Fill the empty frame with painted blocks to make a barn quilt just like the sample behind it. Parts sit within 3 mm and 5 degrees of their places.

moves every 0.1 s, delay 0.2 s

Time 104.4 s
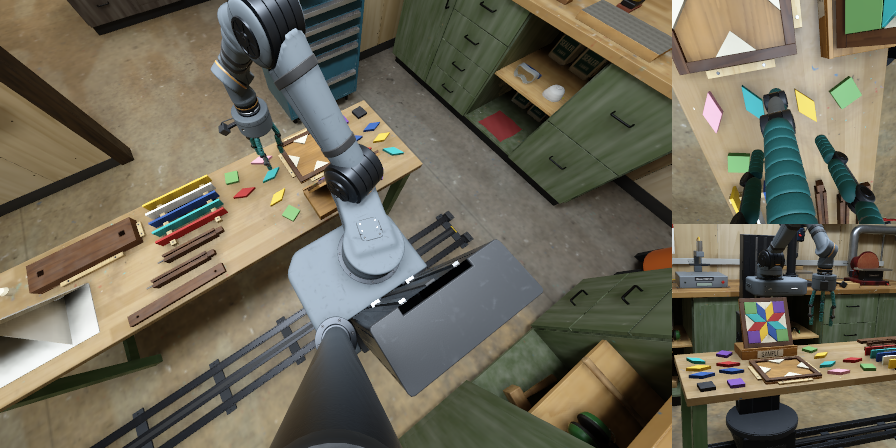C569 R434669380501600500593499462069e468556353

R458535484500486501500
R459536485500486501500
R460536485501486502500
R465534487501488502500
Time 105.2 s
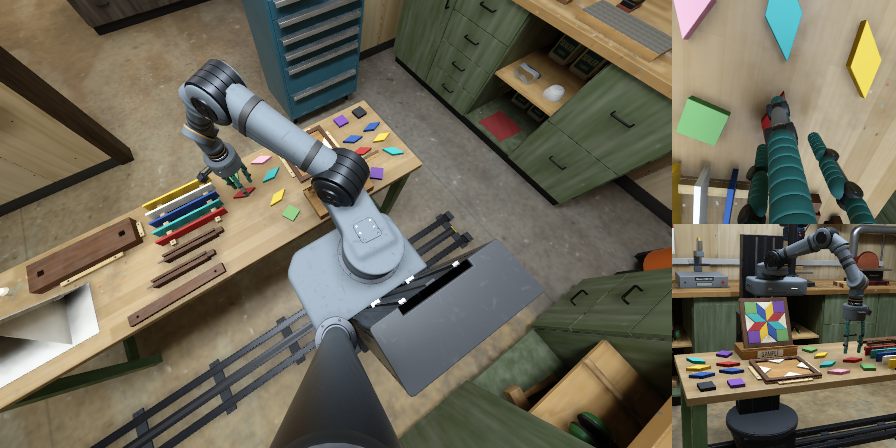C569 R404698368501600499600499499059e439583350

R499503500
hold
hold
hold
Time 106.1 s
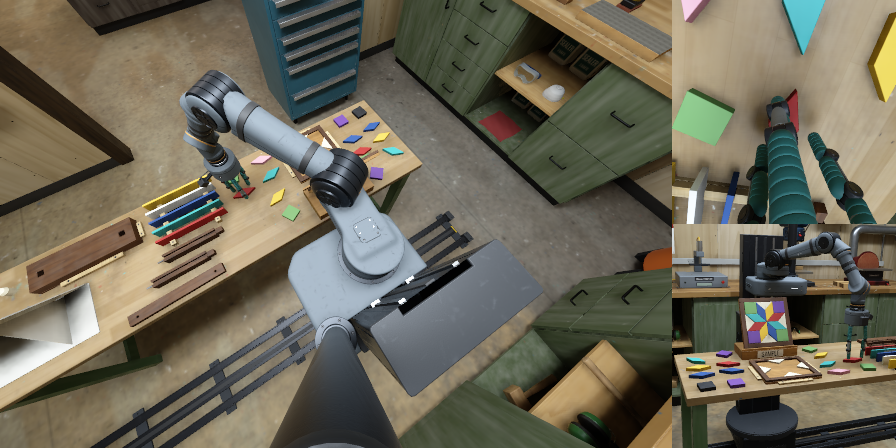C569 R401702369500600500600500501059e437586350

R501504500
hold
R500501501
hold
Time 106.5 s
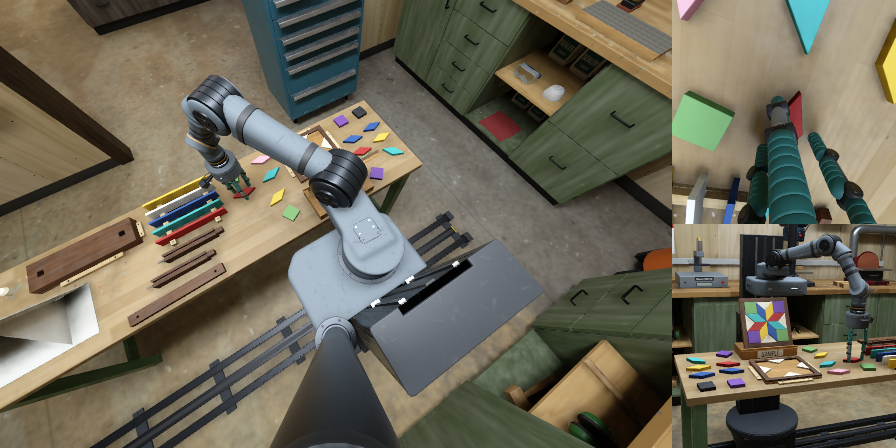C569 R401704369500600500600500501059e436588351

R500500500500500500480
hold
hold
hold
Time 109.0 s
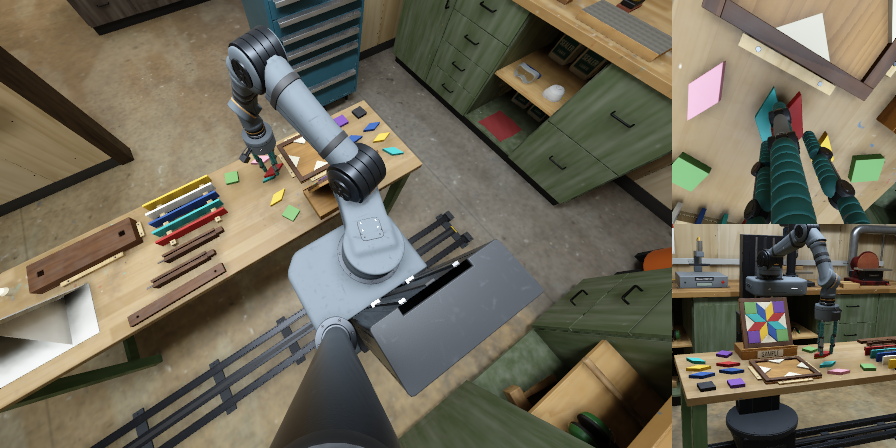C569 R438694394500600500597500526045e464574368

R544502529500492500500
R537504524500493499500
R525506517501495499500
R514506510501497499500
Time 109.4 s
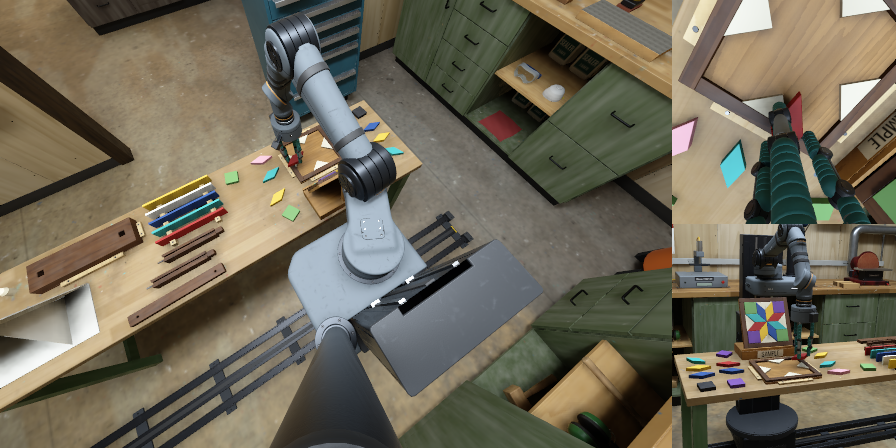C569 R458695406500600499592500538045e478575377

R506504504
R501501501500500500500
hold
hold
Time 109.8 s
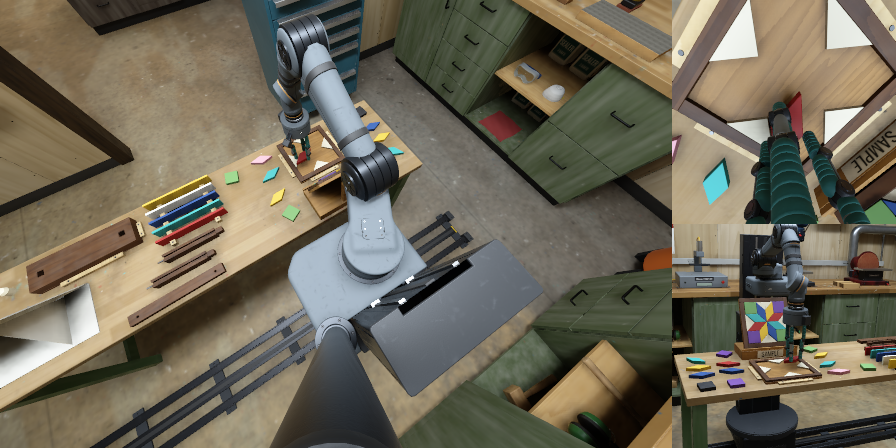C569 R463697409501600500591500541045e480577379

hold
R500503500
R500505500
R499505501
R499505501
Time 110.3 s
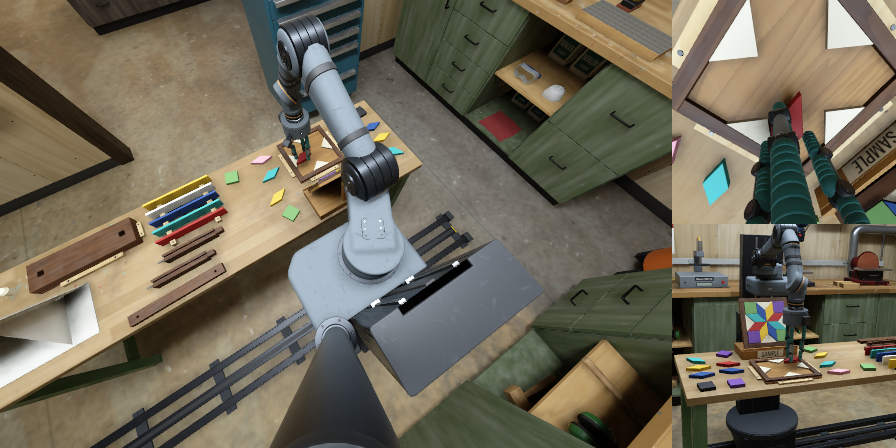C569 R462698409500600500591500541045e480577379

R500506500
R500506499
R500505499
R499505500
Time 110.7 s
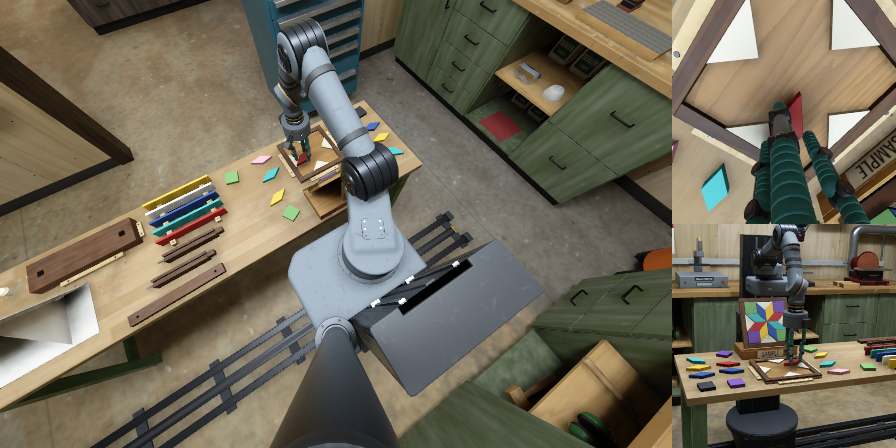C569 R462700409500600500591500541045e480579380

R498504500
R499502500
hold
R500500500
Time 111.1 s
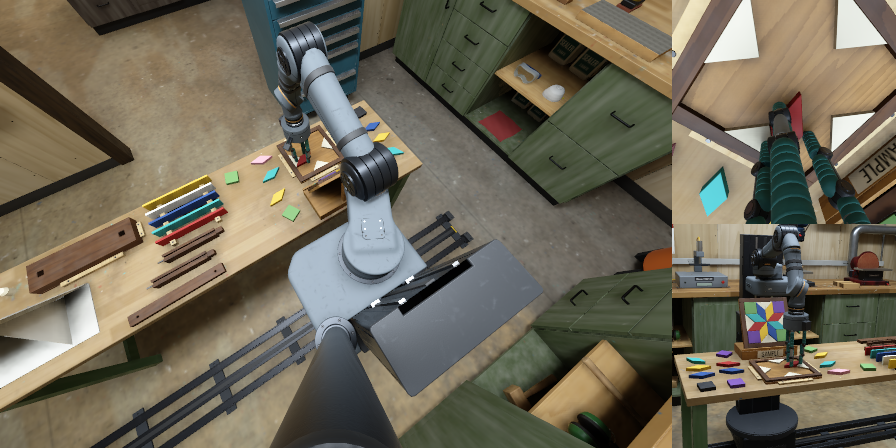C569 R462702409500600500591500541045e479581380

hold
R500500500500500500510
R500500500500500500509
hold
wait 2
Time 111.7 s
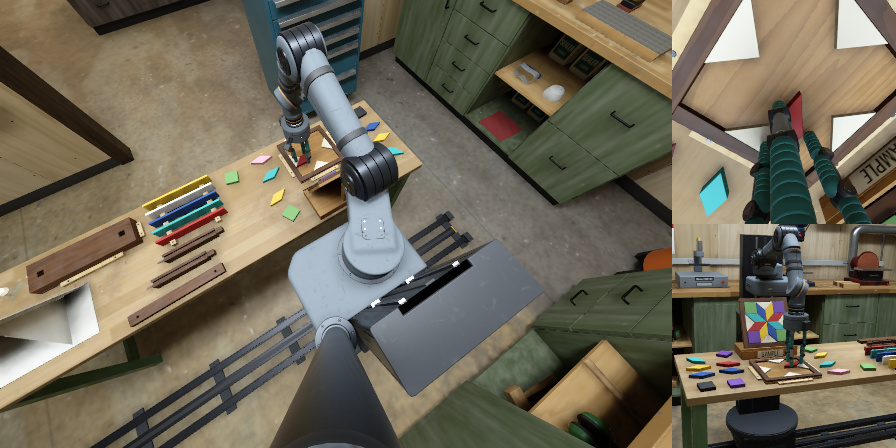C569 R462702409500600500591500541054e479581380

hold
R500494500
R502489501500500500506
R511487505500503500500
R522487510500507500500
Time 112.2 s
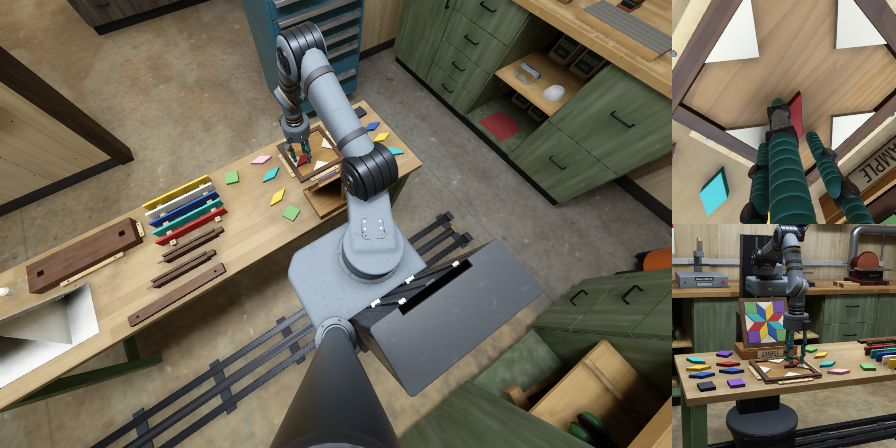C569 R462700409500600500591500541054e480579380

R537491516500510500500
R549495520500513500500
R554498519500514501500
R555500516500514500500
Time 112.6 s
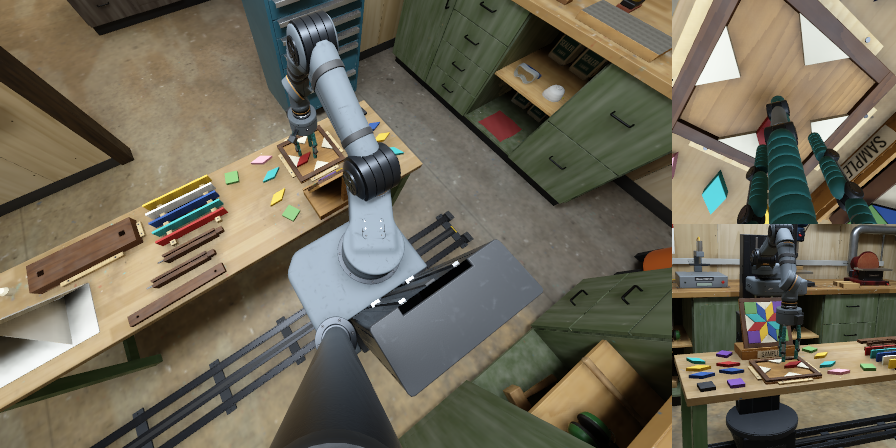C569 R474696415500600500596500529060e491575383

R556500513500514500500
R556500510500514500500
R557501507500514499500
R556502504500514499500
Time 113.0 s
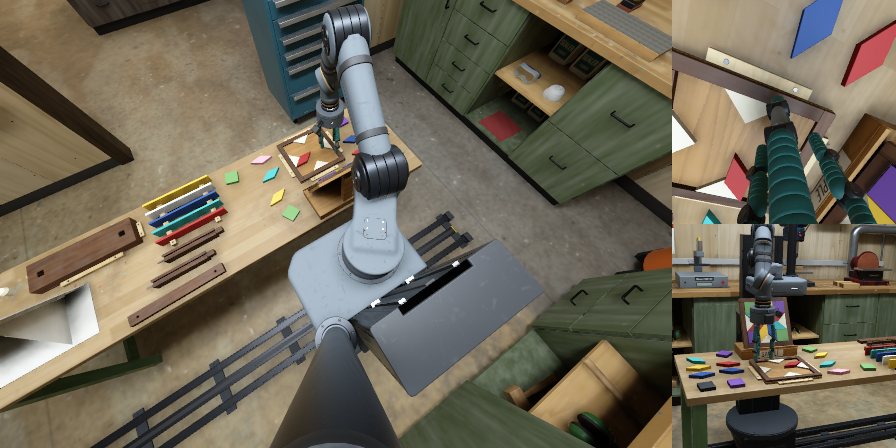C569 R499695421499600500600501508060e509575387

R549505501500512500500
R540509499500510500500
R525512498500507499500
R512511499500505499500
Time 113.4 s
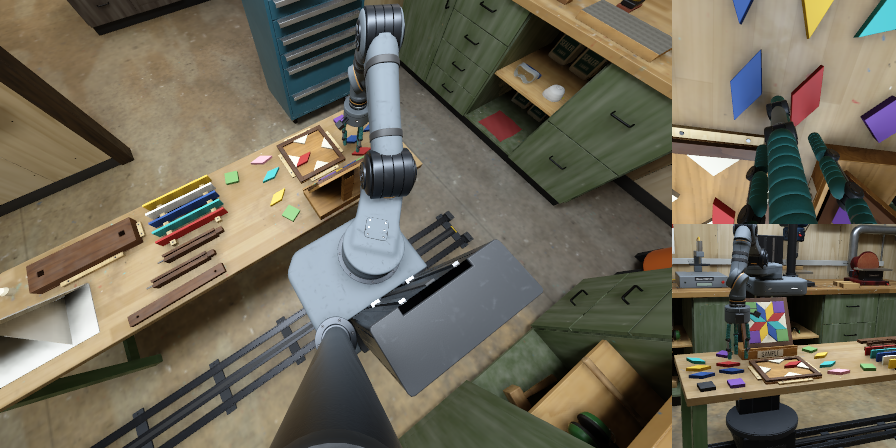C569 R522697422499600500599501488060e524576388

R504506500
R502502500
hold
hold
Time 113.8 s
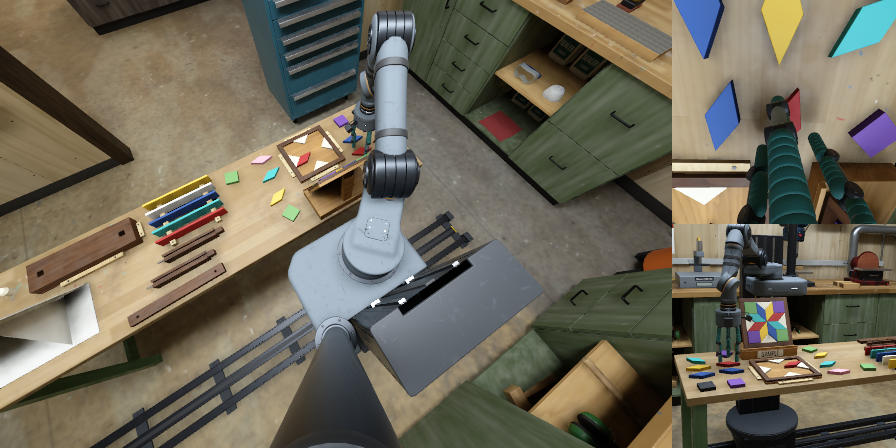C569 R528701422500600500598500482060e527579389

R499504500
R499508500
R500509500
R500507500
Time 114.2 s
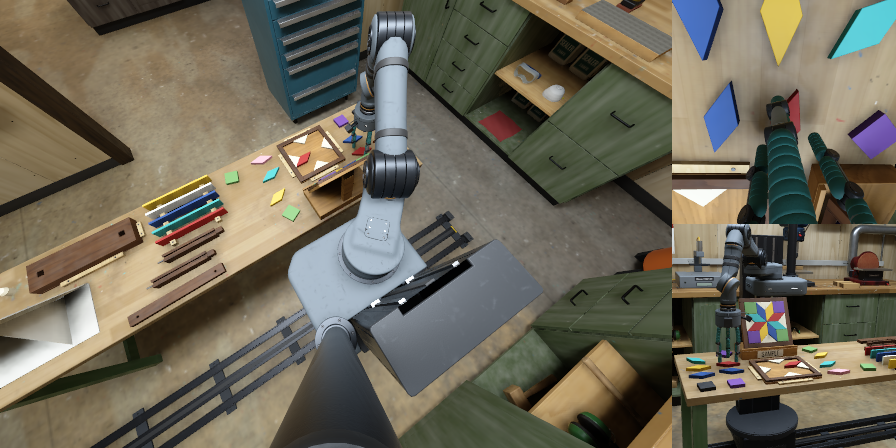C569 R527702422500600500598500482060e526580390

R500504500
R500501500
hold
R500500500500500500479
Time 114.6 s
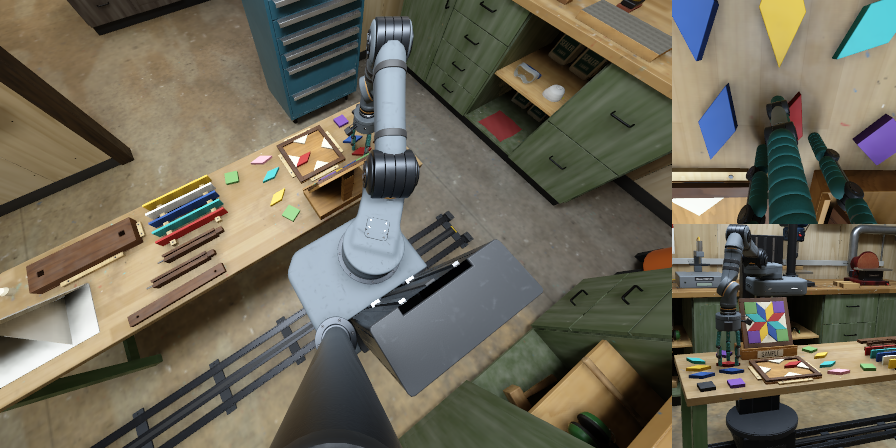C569 R527705422500600500598500482060e526582390

hold
hold
hold
hold
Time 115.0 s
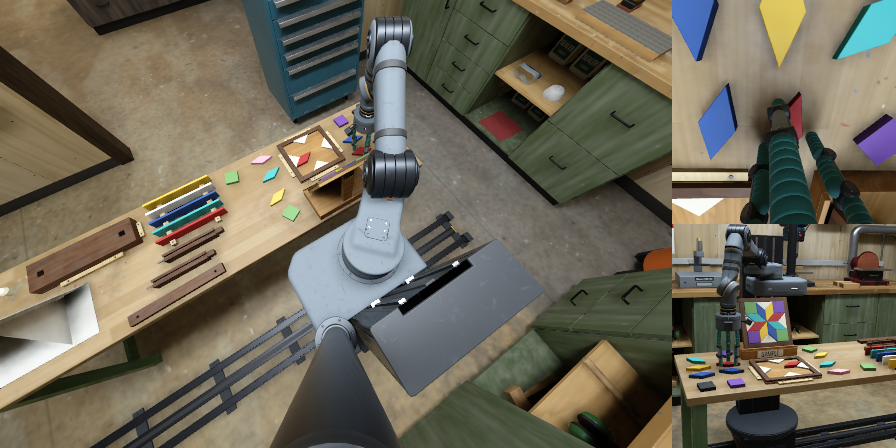C569 R527705422500600500598500482046e526582390

hold
R500500500501500500493
hold
R500500500500500500500
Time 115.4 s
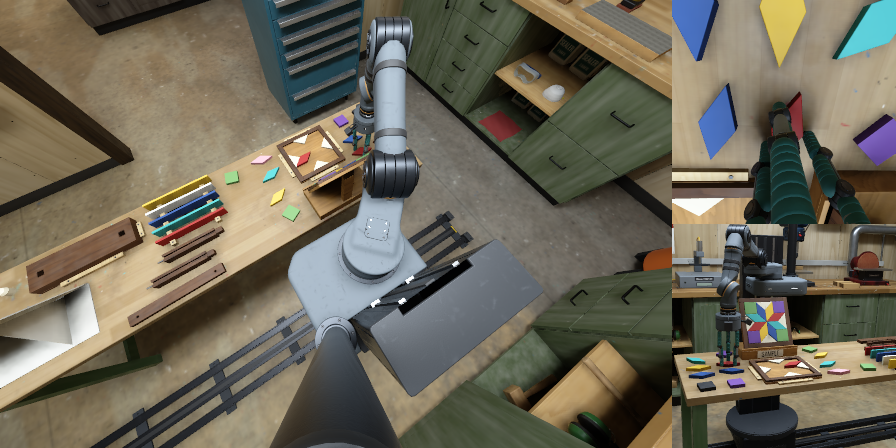C569 R527705422500600500598500482045e526581390

hold
hold
hold
hold
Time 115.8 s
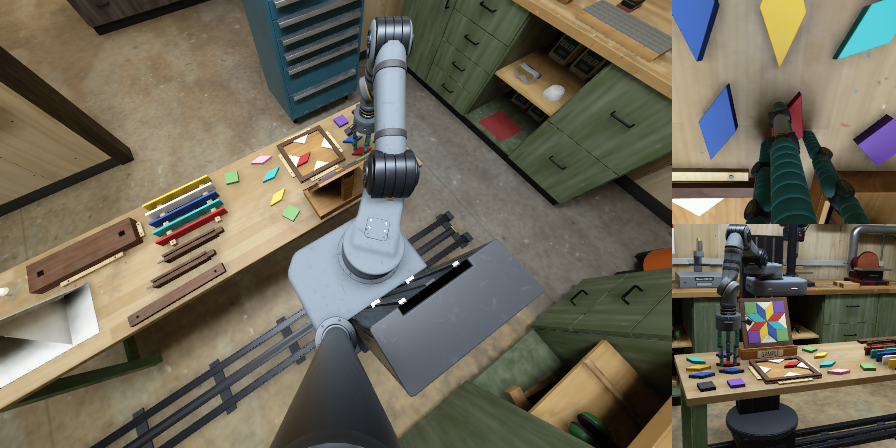C569 R527705422500600500598500482045e526581390

R500492500
R499484501500499500500e503491493
R493480504500496500500e498489493
R484480508500492501500
R467485515499487500500
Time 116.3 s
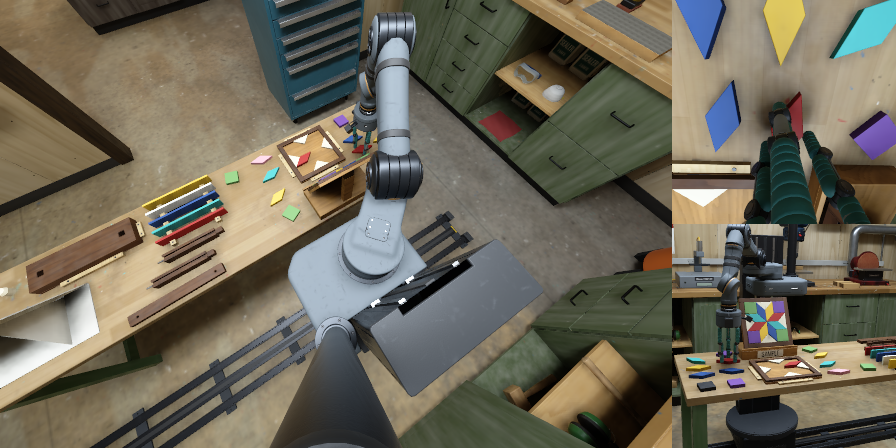C569 R526699423500600501599500485045e526578388

R453490519499484499500
R447496517500483499500
R445499513501483500500
R444500508501483501500
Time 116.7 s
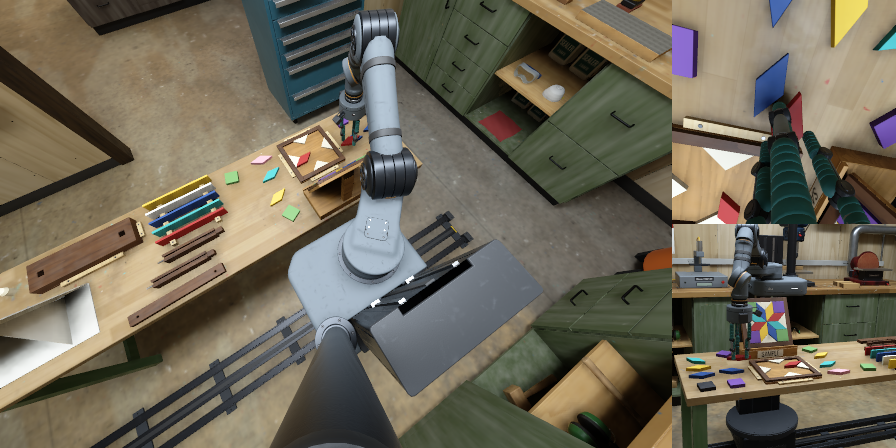C569 R508694430501600499600499507045e514579389

R445501504500483501500
R450503500500485501500
R460505497501488500500
R474506497501491500500
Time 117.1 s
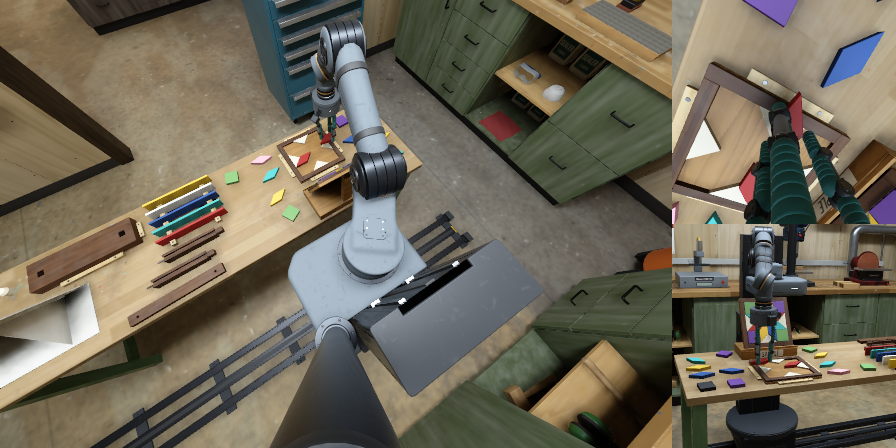C569 R484695432500600499595500532045e498584389

R486506497500494501500
R494504499
hold
hold
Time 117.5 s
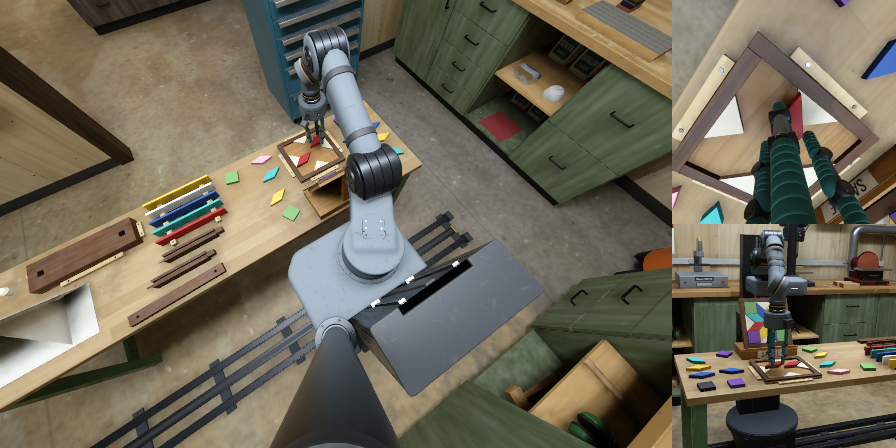C569 R476697431500600500591500541045e492586388

hold
R500501500
R501504499
R501505499
R501505500
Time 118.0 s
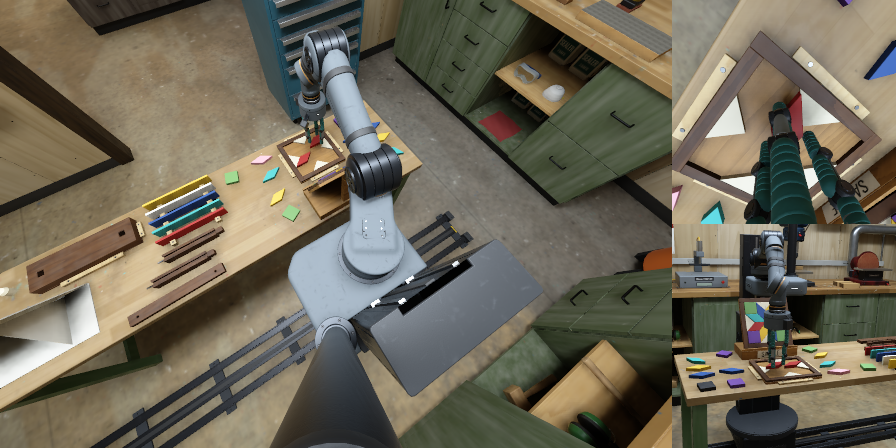C569 R476698431500600500591500541045e492587389

R500504500
R499503498
R499503498
R500504499
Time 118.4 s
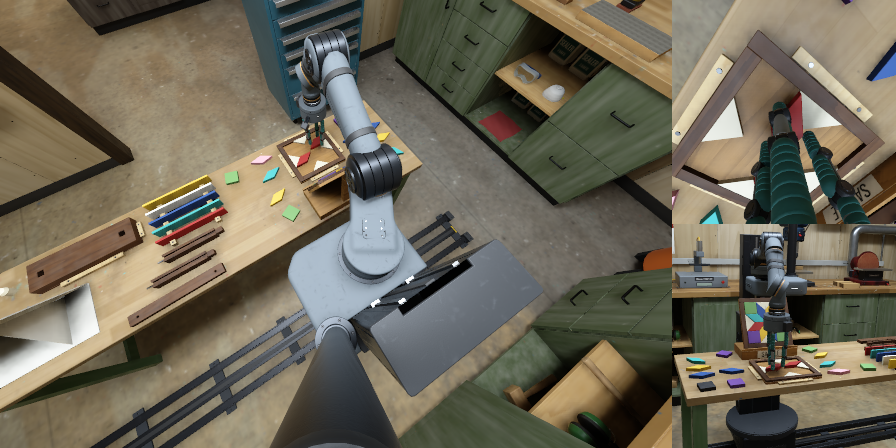C569 R476700430500600500591500541045e492588389

R500505499
R501505500
R501505500
hold
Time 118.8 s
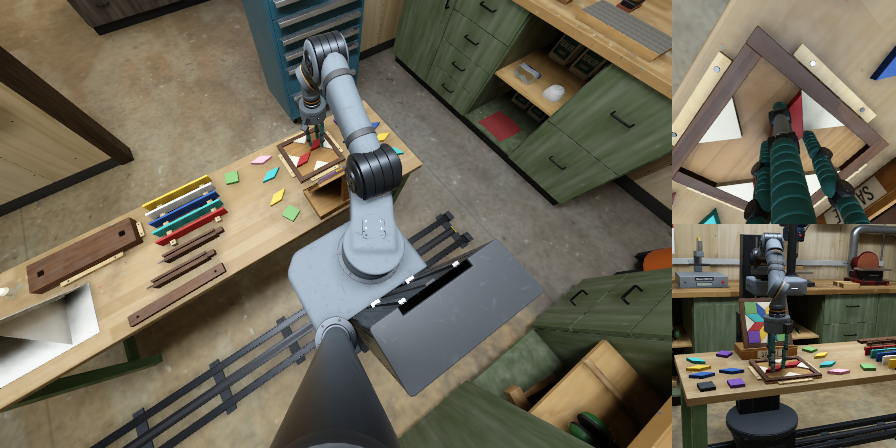C569 R476702430500600500591500541045e492589389

hold
hold
R500500500500500500510
R500500500500500500509
hold
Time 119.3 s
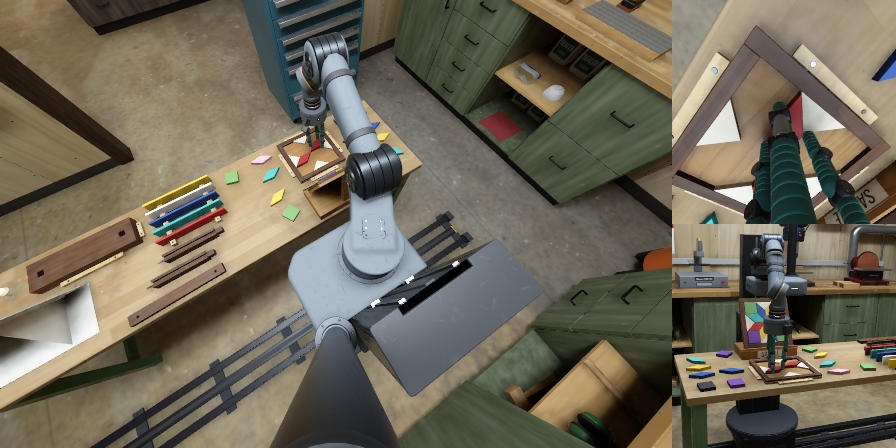C569 R477702430500600500591500541045e492589389

hold
hold
hold
R500494500
R502488500500501500506
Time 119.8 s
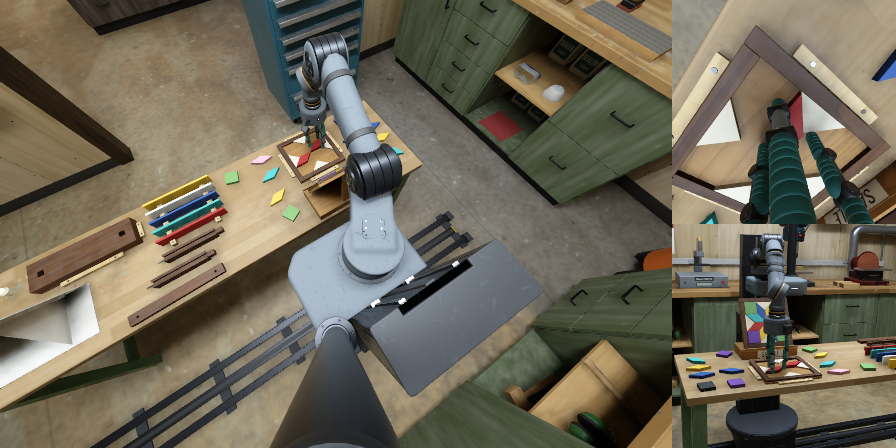C569 R477702430500600500591500541054e492589389

R512486502500505500500
R524487505500511499500
R540491510500517500500
R551496512500521500500
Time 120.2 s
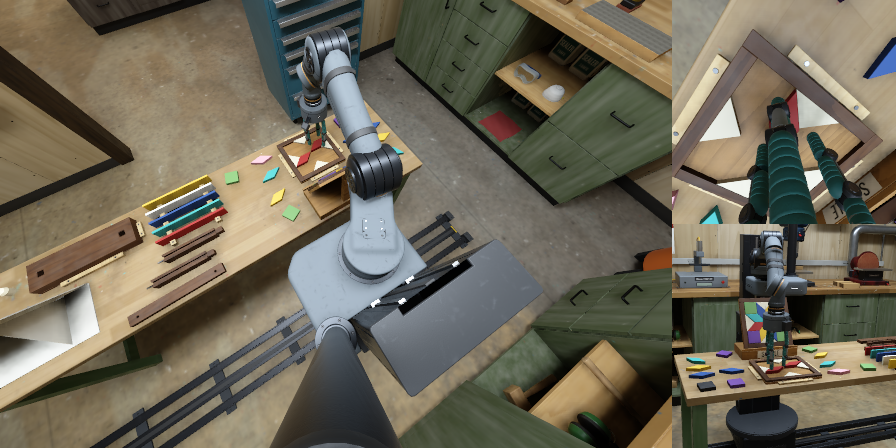C569 R480697431500600500593500536060e496585389

R556499513500523500500
R554501513500523500500
R547505511500520500500
R538509508500516500500
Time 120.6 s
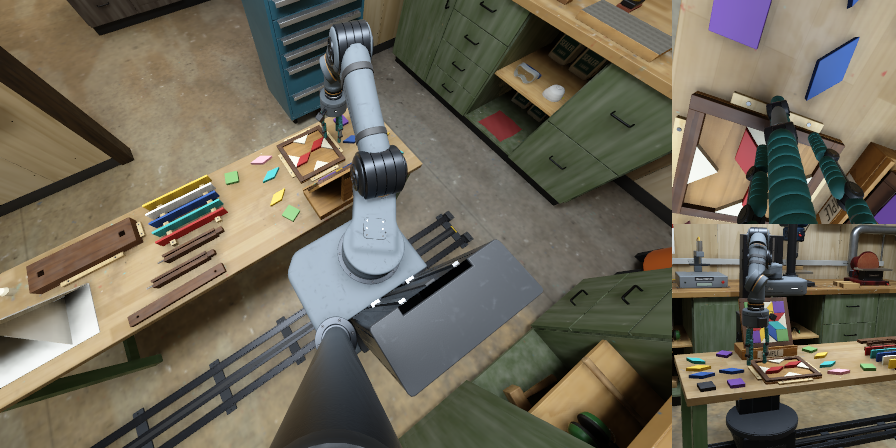C569 R502696436500600500600500504060e511584392

R525511505500512499500
R513511503500508499500
R503507502
R500502501
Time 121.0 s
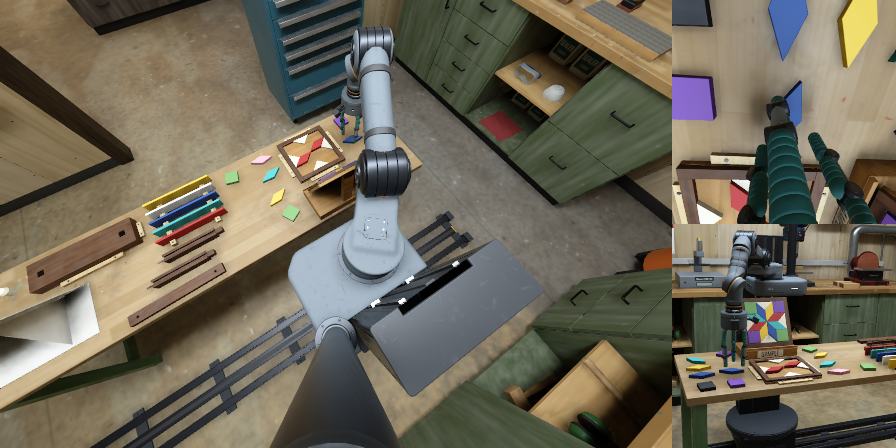C569 R517700439500600500598500481060e518589394

hold
hold
R501504500
R501508500
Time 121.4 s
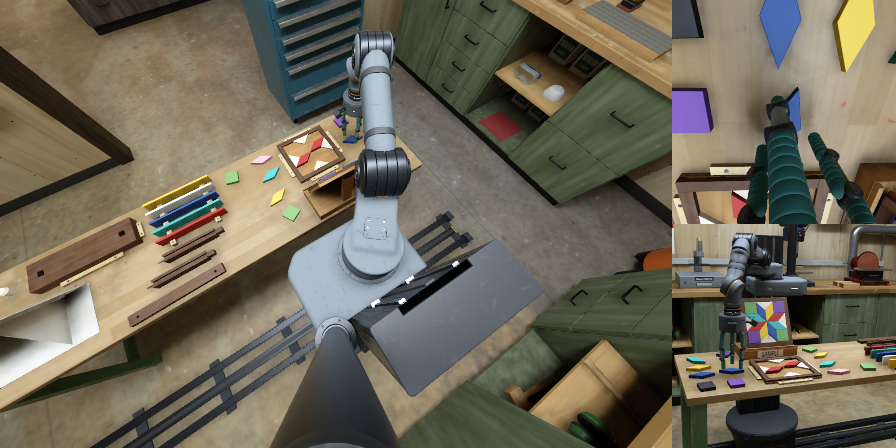C569 R518701439500600500598500479060e519590394

R501509500
R500508500
hold
R500501501
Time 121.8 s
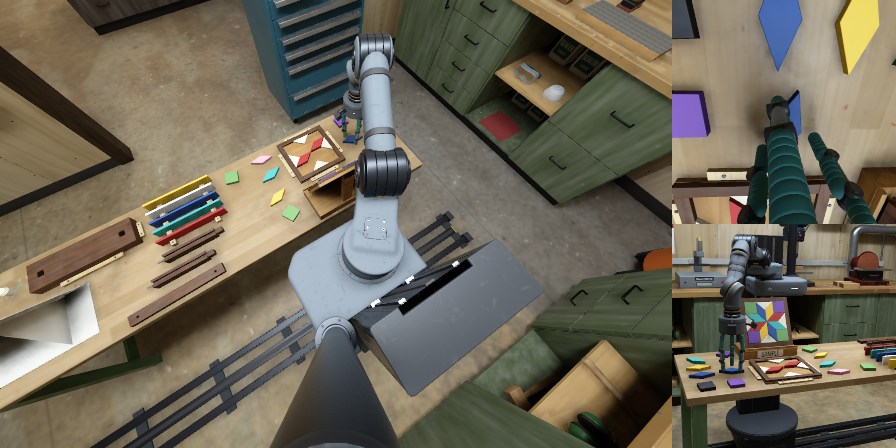C569 R518704439500600500598500479060e519592395

hold
R500500500500500500479
hold
hold
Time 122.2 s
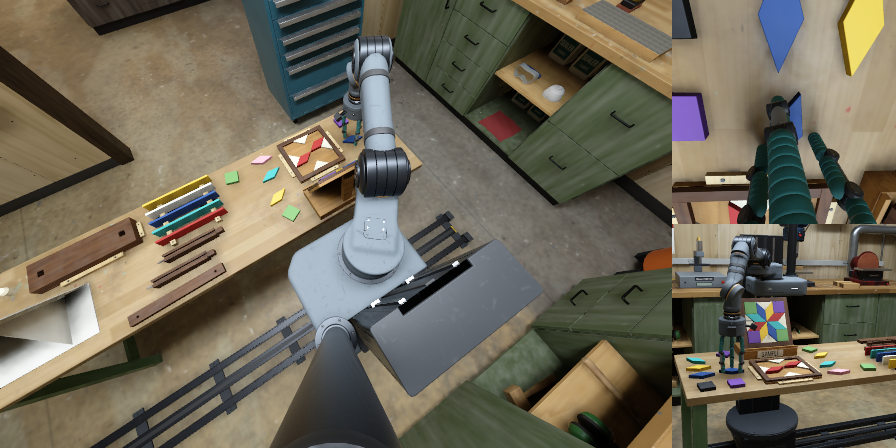C569 R518705439500600500598500479060e519593395

hold
hold
hold
hold
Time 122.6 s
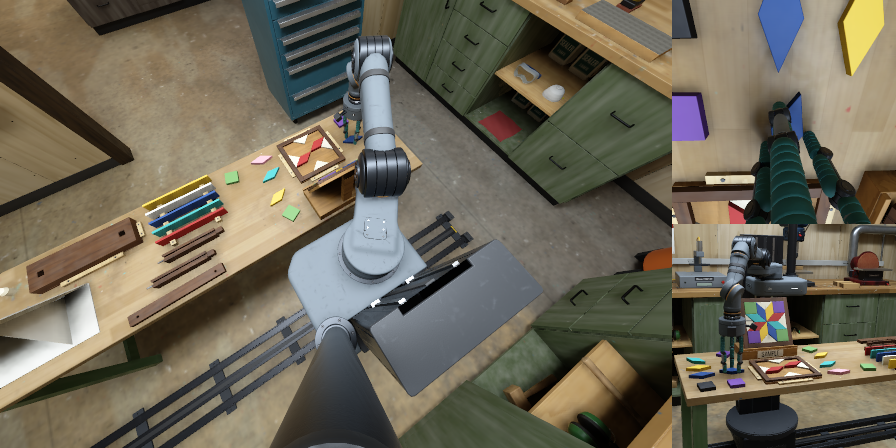C569 R518705439500600500598500479045e519593395

R500500500500500500493
R500500500500500500504
hold
hold
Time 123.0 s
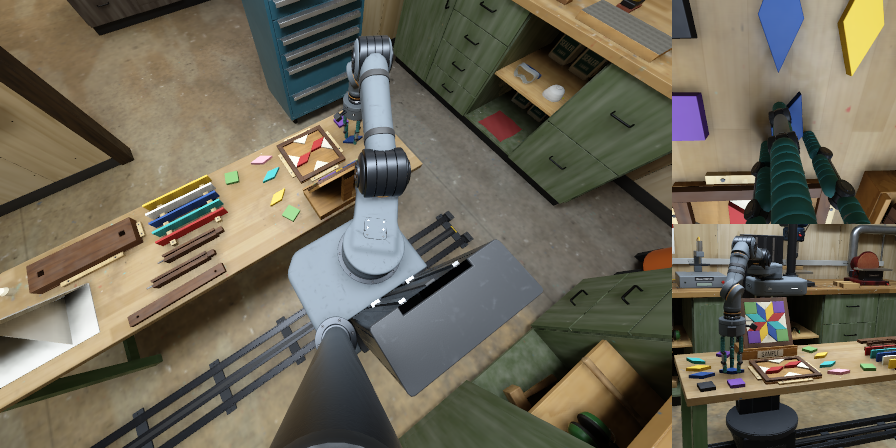C569 R518705439500600500598500479045e519593395

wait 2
R500492500
R499484499500501500500
R492480494500508500500
R482480487500516500500
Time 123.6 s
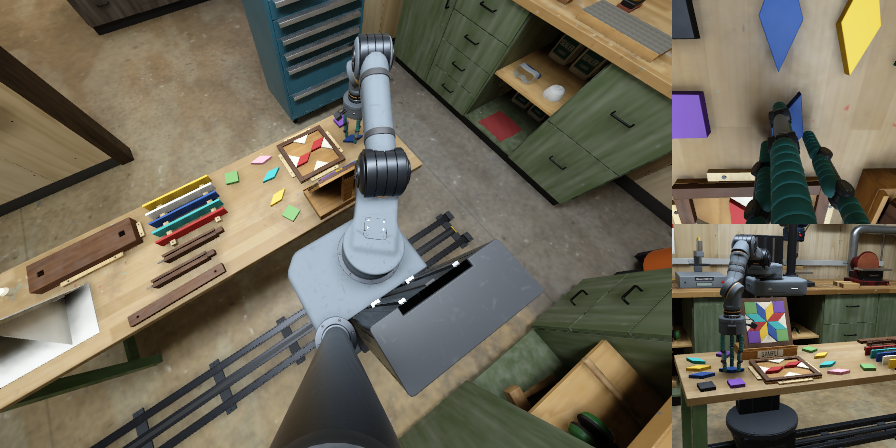C569 R518701439500600500598500479045e519590394

R467484477500525500500
R456490467499532500500e472476486
R450495463499535500500
R453499464499534500500
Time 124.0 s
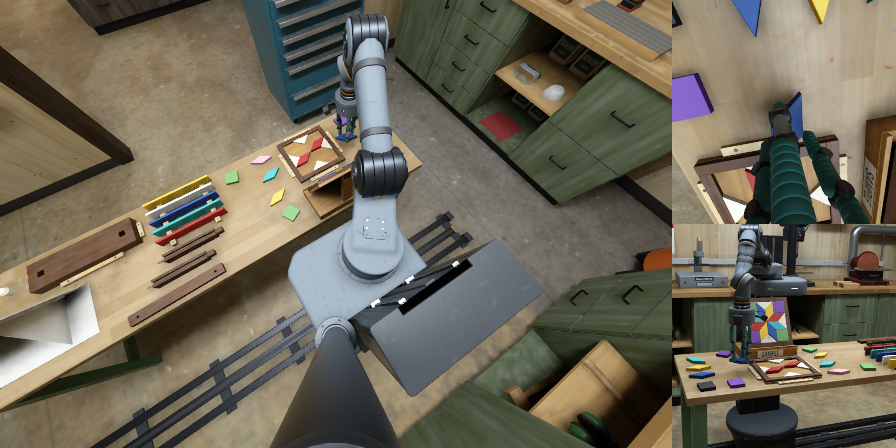C569 R504694429500600501584500445045e510578389

R457503467499530500500
R464505473499525500500
R476506482499518501500
R487506489500511501500
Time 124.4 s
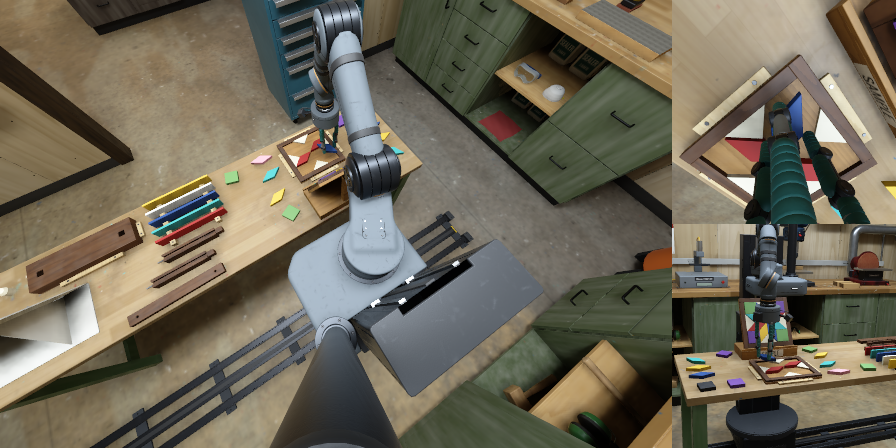C569 R485695415501600501551500414045e495573384

R495504496500505500500
hold
R500500500
hold
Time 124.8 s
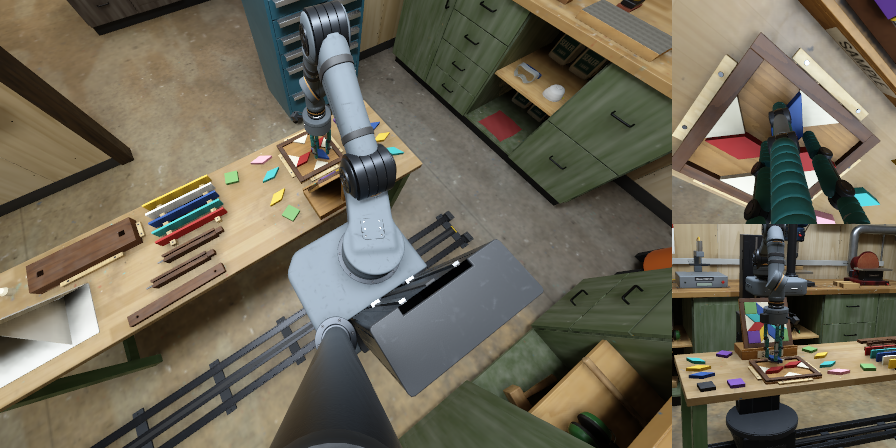C569 R481697413500600500542500409045e492573383

hold
R499502500
R499505500
R499506500500501500500
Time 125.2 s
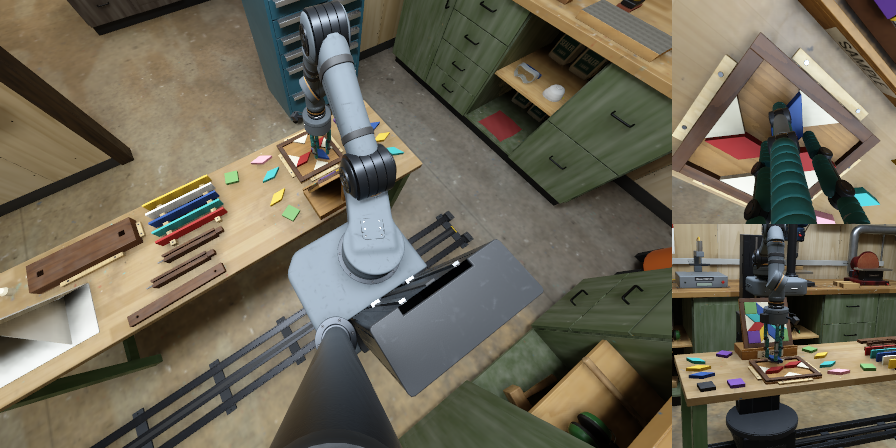C569 R481697413500600500542500409045e491573383

R499505500
R499504500
R498502501
R498502501
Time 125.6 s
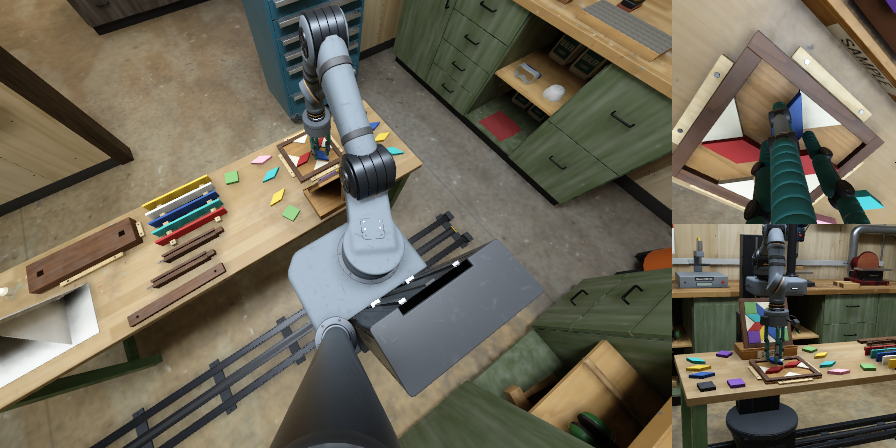C569 R481699412500600500541500409045e491575384

R499504500
R500506500
R500506499
R500504498
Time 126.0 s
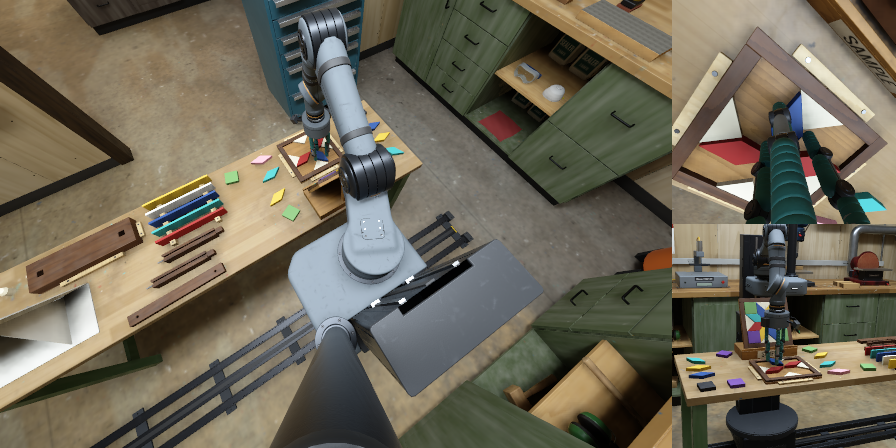C569 R480701413500600500541500409045e490577385

R500502499
hold
hold
R500500500500500500510
R500500500500500500509
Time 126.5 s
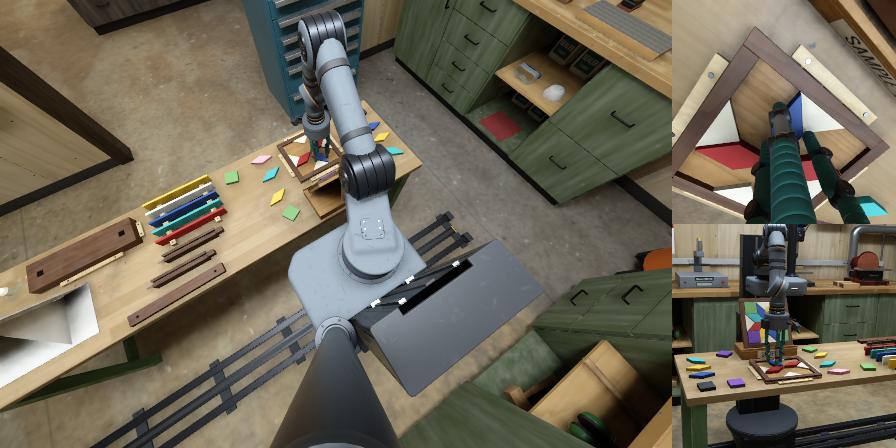C569 R480702412500600500541500409045e490577385

hold
hold
hold
hold
